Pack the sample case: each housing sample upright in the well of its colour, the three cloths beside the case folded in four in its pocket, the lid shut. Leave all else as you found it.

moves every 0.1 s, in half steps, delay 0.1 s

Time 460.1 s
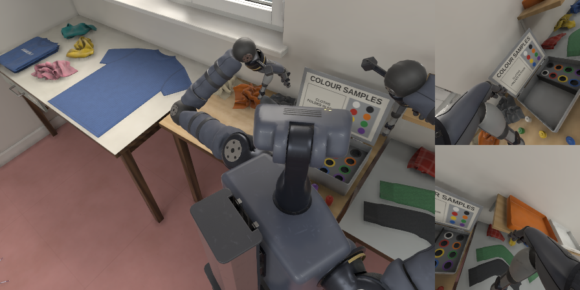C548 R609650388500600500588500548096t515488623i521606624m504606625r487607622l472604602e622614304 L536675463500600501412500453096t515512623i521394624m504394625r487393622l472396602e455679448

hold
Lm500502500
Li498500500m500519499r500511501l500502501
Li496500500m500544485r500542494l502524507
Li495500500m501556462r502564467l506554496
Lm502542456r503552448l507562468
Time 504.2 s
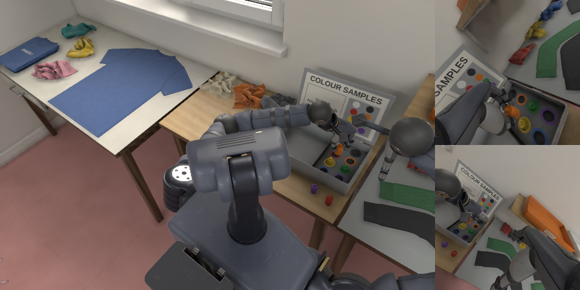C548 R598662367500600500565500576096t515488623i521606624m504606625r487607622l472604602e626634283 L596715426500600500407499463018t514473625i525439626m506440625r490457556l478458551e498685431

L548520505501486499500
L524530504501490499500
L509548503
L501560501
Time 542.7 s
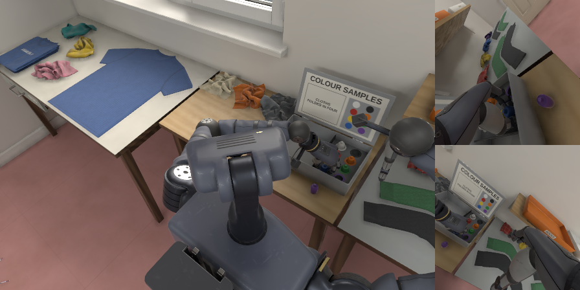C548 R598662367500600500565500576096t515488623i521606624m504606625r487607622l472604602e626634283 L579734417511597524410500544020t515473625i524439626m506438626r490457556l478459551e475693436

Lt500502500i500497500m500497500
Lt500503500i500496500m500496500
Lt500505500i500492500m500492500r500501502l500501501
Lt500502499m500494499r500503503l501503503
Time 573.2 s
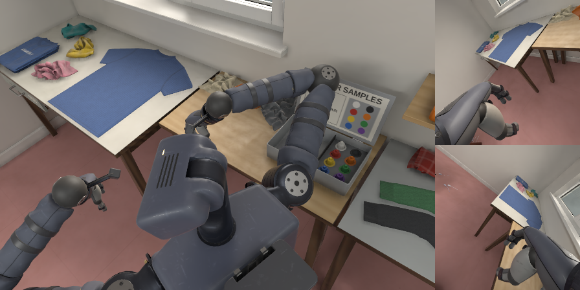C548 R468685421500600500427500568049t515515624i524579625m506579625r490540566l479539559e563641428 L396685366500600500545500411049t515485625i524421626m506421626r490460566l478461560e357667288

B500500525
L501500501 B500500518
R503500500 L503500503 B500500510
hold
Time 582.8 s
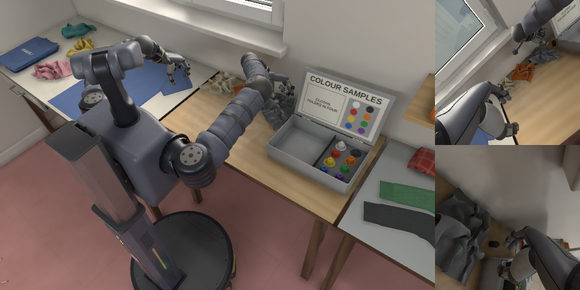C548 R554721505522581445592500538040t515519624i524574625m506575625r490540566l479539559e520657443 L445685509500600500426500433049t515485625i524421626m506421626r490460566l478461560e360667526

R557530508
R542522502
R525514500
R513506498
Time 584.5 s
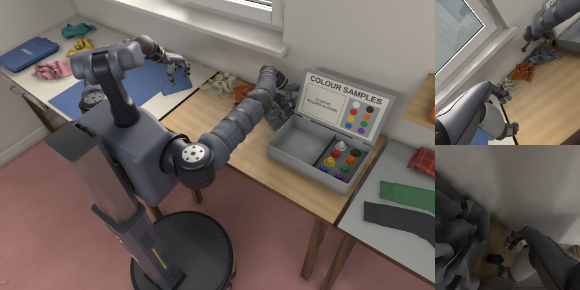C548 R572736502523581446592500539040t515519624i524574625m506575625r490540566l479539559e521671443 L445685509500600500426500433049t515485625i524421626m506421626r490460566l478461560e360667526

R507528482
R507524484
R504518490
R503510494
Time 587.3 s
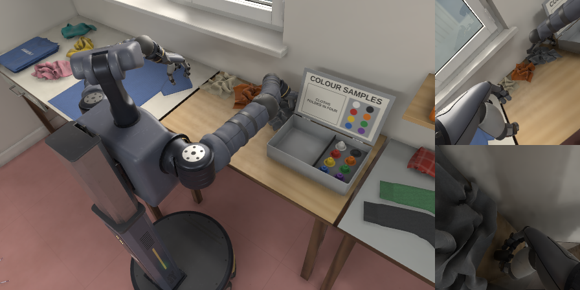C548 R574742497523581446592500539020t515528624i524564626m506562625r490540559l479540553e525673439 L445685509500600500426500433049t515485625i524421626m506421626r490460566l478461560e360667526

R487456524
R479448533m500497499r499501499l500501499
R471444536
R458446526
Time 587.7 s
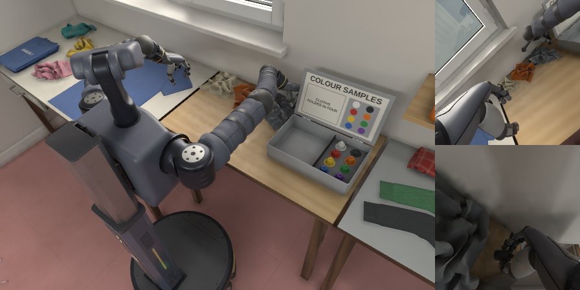C548 R569732504523581446592500539020t515528624i524564626m506563625r490541557l478541552e520669444 L445685509500600500426500433049t515485625i524421626m506421626r490460566l478461560e360667526

R448450513t502509498r500502499
R441456498
R435464486i499494499
R433468477t501510497i498494498m500496498
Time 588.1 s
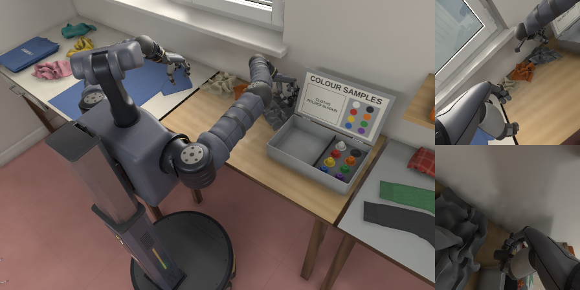C548 R559723505523581446592500539020t516528625i524564626m506563625r490543556l478541551e521663443 L445685509500600500426500433049t515485625i524421626m506421626r490460566l478461560e360667526

R433470471t501511497i498493498e518456479
R435472461499490501500t501512497m500495498l500501499e527452470
R437472447497478500500e538452456
R443474433500472500500e546454442
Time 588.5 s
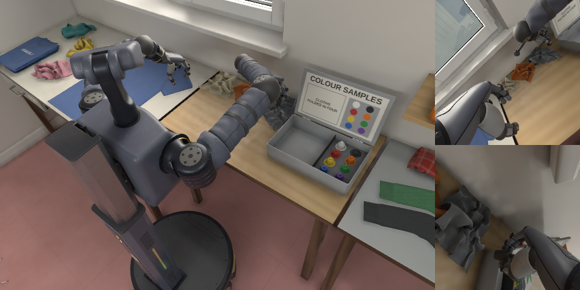C548 R543716496528581448589499546020t515529624i523564626m507562625r490543556l478542551e528651435 L445685509500600500426500433049t515485625i524421626m506421626r490460566l478461560e360667526

R451476424500472500500e543454436
R467480425499472501500
R482486432499472501500
R502494443499470501500
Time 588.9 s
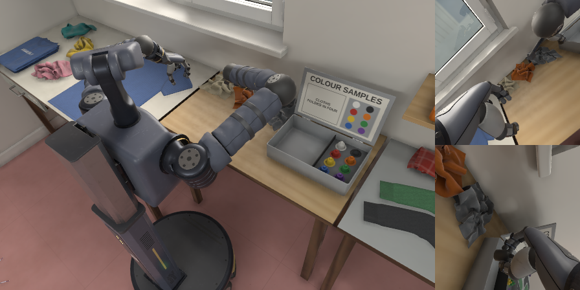C548 R536712481538581456577499564020t515529624i523564626m507562625r490543556l478542551e537643422 L445685509500600500426500433049t515485625i524421626m506421626r490460566l478461560e360667526

R518498453499470501500
R525500457499470501500
R526500456499468501500
R528500455499468501500e530492415
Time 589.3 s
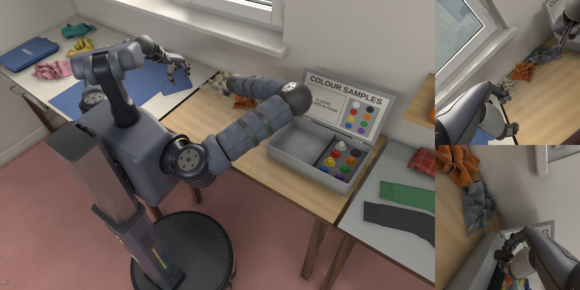C548 R541711472547581465560500580020t515529624i523564626m507562625r490543556l478542551e545642406 L445685509500600500426500433049t515485625i524421626m506421626r490460566l478461560e360667526

R531498454500468500500e526496411
R535500453500468500500e523502402
R536500454500468500500
R538500456500468500500
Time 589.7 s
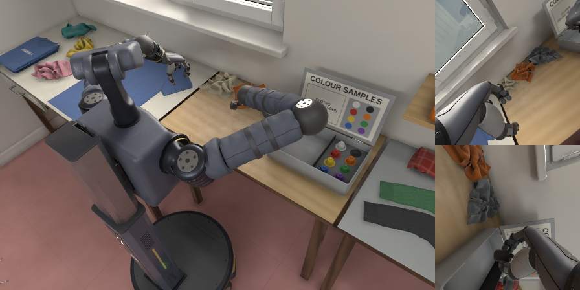C548 R547711464554581475542500591020t515529624i523564626m507562625r490543556l478542551e549641391 L445685509500600500426500433049t515485625i524421626m506421626r490460566l478461560e360667526

R539500454500468500500e512542383
R541500453500468500500e503548380
R542500454500470500500e495552383
R543500456500468500500e485554387
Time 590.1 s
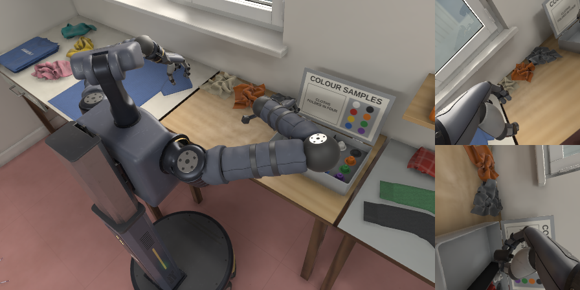C548 R557711454558581490517500599020t515529624i523564626m507562625r490543556l478542551e551651361 L445685509500600500426500433049t515485625i524421626m506421626r490460566l478461560e360667526

R545500457500468500500
R551500457499468501500
R556502460499468501500
R562504463500468500500
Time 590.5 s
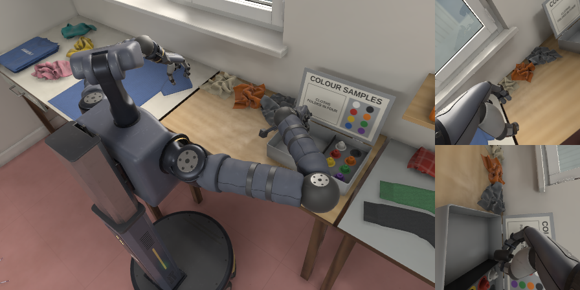C548 R566711446558581502496500600020t515529624i523564626m507562625r490543556l478542551e547658345 L445685509500600500426500433049t515485625i524421626m506421626r490460566l478461560e360667526

R568504463500468500500
R570506465500468500500
R573504468501466499500
R573506474500466497500
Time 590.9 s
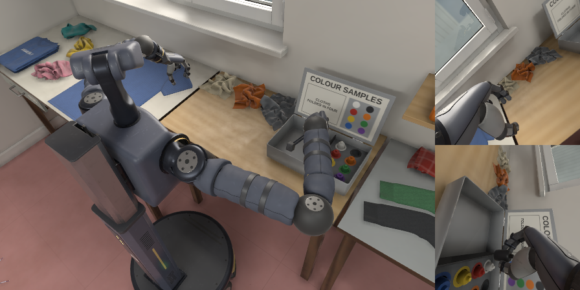C548 R580712440556581516473500596020t515529624i523564626m507562625r490543556l478542551e541664334 L445685509500600500426500433049t515485625i524421626m506421626r490460566l478461560e360667526

R573506477499468499500
R572508484499472499500
R575508489500476500500
R581512495500484500500
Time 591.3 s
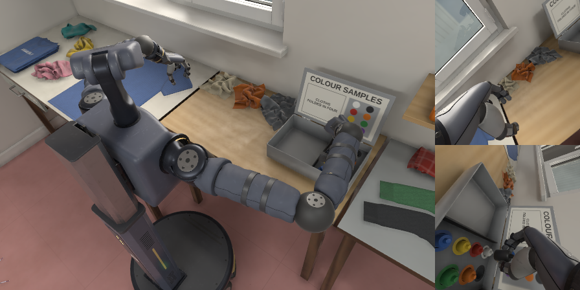C548 R596714435552581527453500588020t515529624i523564626m507562625r490543556l478542551e542663335 L445685509500600500426500433049t515485625i524421626m506421626r490460566l478461560e360667526

R582516502501490499500
R564528504501494499500
R540538502499494499500
R517550500
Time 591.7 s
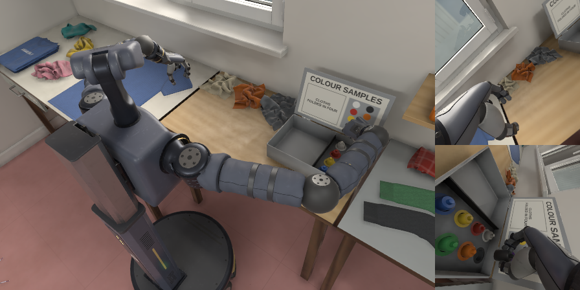C548 R611719436550581531447500585020t515529624i523564626m507562625r490543556l478542551e547662346 L446685509500600500426500433049t515485625i524421626m506421626r490460566l478461560e360667526

R504554501
R500544500
R500526500
R500510500
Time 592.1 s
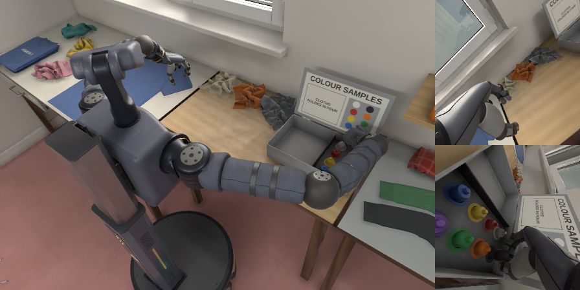C548 R613729436550581531446501584020t515529624i523564626m507562625r490543556l478542551e549665351 L445685509500600500426500433049t515485625i524421626m506421626r490460566l478461560e360667526

hold
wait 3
R497502500
R497504500
R500506500
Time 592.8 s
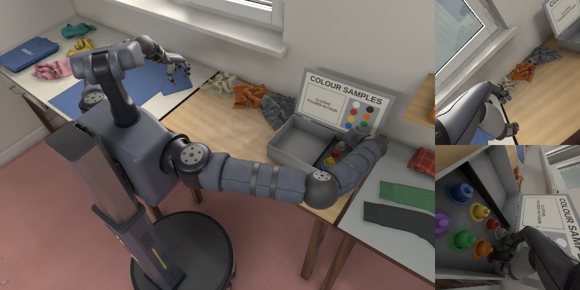C548 R612729436550581531446501584020t515529624i523564626m507562625r490543556l478542551e549665351 L445685509500600500426500433049t515485625i524421626m506421626r490460566l478461560e360667526

R500506500
R499506501i500492498m499496499
R499506501
R500506500
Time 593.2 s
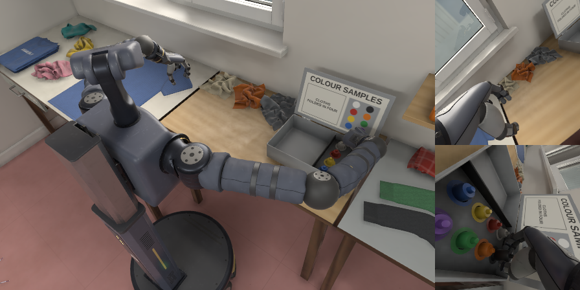C548 R612731436550581531446501584020t515529624i524564626m506562625r490543556l478542551e549665351 L445685509500600500426500433049t515485625i524421626m506421626r490460566l478461560e360667526

R500506500
R500506500e499510499
R500506500e500512497 Le501504499
hold
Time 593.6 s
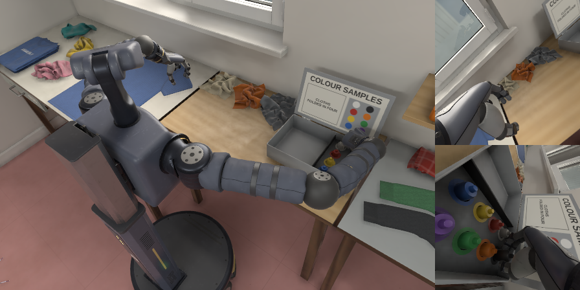C548 R612732436550581531446501584019t515529624i525564626m506562625r490543556l478542551e549666351 L445685509500600500426500433049t515485625i524421626m506421626r490460566l478461560e360667526

R500502500
R499506499
R500506500
R500506500
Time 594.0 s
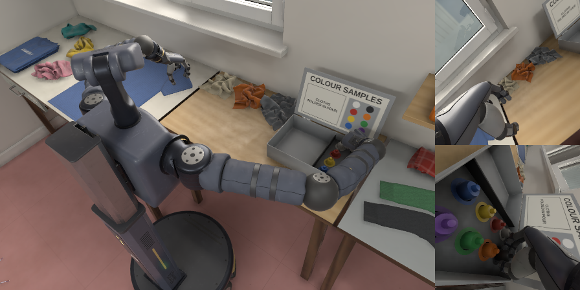C548 R612734436550581531446501584019t515529624i525564626m506562625r490543556l478542551e549668351 L445685509500600500426500433049t515485625i524421626m506421626r490460566l478461560e360667526

R500504500
R500502500
hold
hold
Rt501506499i499496499m500498499
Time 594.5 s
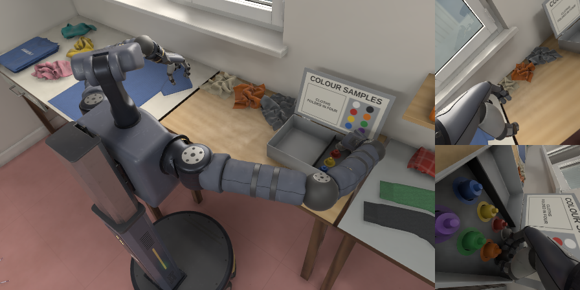C548 R612734436550581531446501584019t515529624i525564626m506562625r490543556l478542551e549668352 L445685509500600500426500433049t515485625i524421626m506421626r490460566l478461560e360667526

Rt500499500i500499500m500499500
Rt500499500i500502500m500502500
Rt500498500i500503500m500503500
Rt500497500i500504500m500505500
